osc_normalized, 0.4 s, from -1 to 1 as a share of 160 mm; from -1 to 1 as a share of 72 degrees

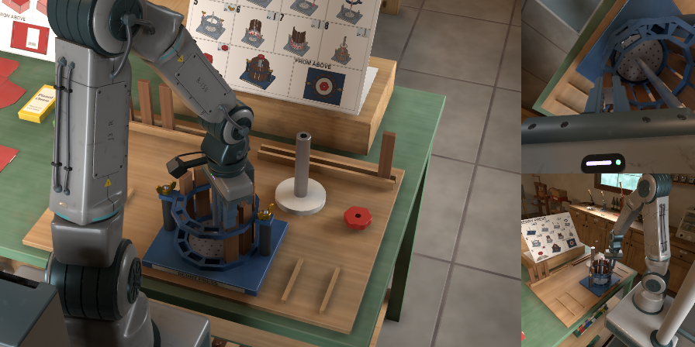R 369 -79 155, 1 1 -100, 70 71 1, 11. Base. Camera -614 -482 1186, 71 25 -66, 33 -94 1

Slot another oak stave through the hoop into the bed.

[0.000, 0.000, 0.000, 0.000, 0.000, 0.000, 0.53, 0.000, 0.000, 0.000]
